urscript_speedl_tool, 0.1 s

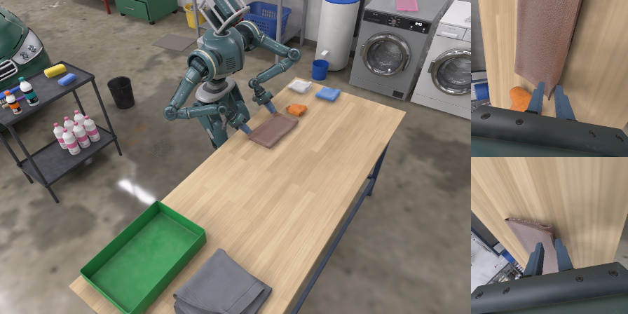R 17 1312 1569, 67 73 -17, -58 65 50, 22. L 177 1310 1758, 55 72 -42, -54 69 48, 20. Base. Camera 1350, -3 69 72, 100 4 0

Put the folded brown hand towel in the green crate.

speedl(in_tool([-0.006, -0.003, -0.010, -0.22, 0.01, 0.06]), a=5) # right
rq_move(204) # right
speedl(in_tool([0.002, 0.006, -0.016, -0.21, 0.02, 0.01]), a=5) # left
rq_move(199) # left
set_base([0.000, 0.000, 0.00])
